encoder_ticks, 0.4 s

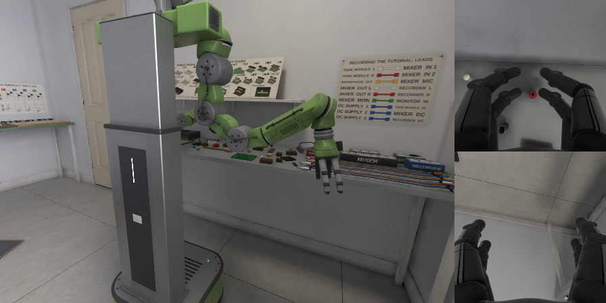R joints 92 -8 53 77 124 143 19, 64 -649 841, -1 -20 -98, 98 21 -5, 126, tips 18 -74 147, 18 74 147, -18 74 147, -18 -74 147. L joints -6 21 29 60 153 79 -106, 761 138 862, 68 0 -73, 0 -100 0, 27, tips 18 21 146, 18 -22 147, -18 -21 147, -18 22 147. Torso joints 629. Base. Camera -691 -621 1107, 88 41 -24, 43 -90 2
3099,1959,2652,2922,3460,3673,2267,126,18,-74,147,18,74,147,-18,74,147,-18,-74,147,1974,2288,2376,2729,3787,2948,842,27,18,21,146,18,-22,147,-18,-21,147,-18,22,147,629,0,0,2048

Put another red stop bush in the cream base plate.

3099,1959,2653,2923,3460,3673,2266,126,18,-74,147,18,74,147,-18,74,147,-18,-74,147,1958,2339,2340,2670,3792,2928,859,27,18,21,146,18,-22,147,-18,-21,146,-18,21,147,629,0,0,2048
